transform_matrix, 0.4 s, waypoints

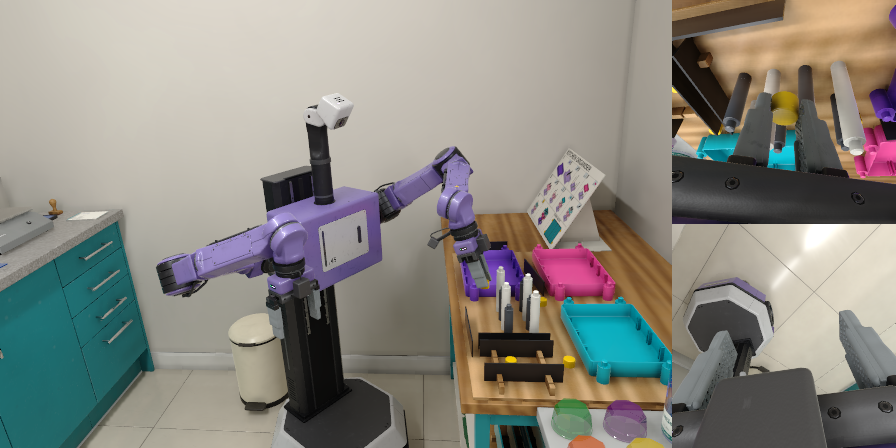R 400 -401 978, 0 0 -100, 0 -100 0, 94. L 578 62 953, 32 11 -94, -31 95 1, 24. Base. Camera 1222 -959 1550, -72 61 -33, 67 74 -9
right matrix: 1.000 0.002 0.001 0.400 0.002 -1.000 0.004 -0.401 0.001 -0.004 -1.000 0.978; gripper: 0.094
left matrix: -0.894 -0.311 0.323 0.578 -0.290 0.950 0.113 0.062 -0.342 0.007 -0.940 0.953; gripper: 0.024
base: 0.000 0.000 0.000

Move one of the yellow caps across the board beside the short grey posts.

right matrix: 1.000 0.002 0.001 0.400 0.002 -1.000 0.004 -0.400 0.001 -0.004 -1.000 0.978
left matrix: -0.906 -0.261 0.334 0.580 -0.246 0.965 0.086 0.059 -0.345 -0.005 -0.938 0.857; gripper: 0.001
